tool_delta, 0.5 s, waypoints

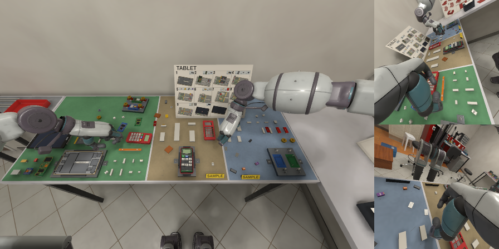R 194 612 372, 0 100 0, -64 0 -77, 18, tips 24 31 133, 25 84 135, 9 54 93. L -343 552 306, 0 100 0, -90 0 -44, 12, tips 24 -35 133, 26 -81 135, 9 -54 92. Base. Head 0 53. Camera 666, 0 80 60, 100 0 0

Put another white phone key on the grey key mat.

R526418500500500602499t500500500i500500500m500500500 L500500500500500500501t500500500i499500500m500500500 B500500500
